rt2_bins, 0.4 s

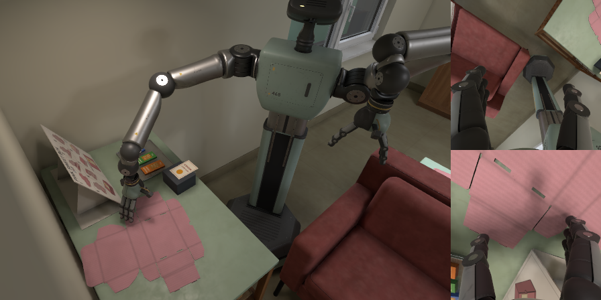R 573 -489 819, 0 1 -100, 100 -4 0, 126, tips 0 -75 145, 23 74 147, 0 74 147, -23 74 147. L 415 254 1286, 0 0 -100, 0 -100 0, 126, tips 0 76 145, 23 -74 147, 0 -74 147, -23 -74 147. Base. Camera 1184 71 1824, -72 -22 -65, -35 93 7

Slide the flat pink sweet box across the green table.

0 127 129 110 128 128 128 0 128 128 128 128 128 128 128 128 128 128 128 128 127 129 128 128 128 128 0 128 128 128 128 128 128 128 128 128 128 128 128 128 128 128
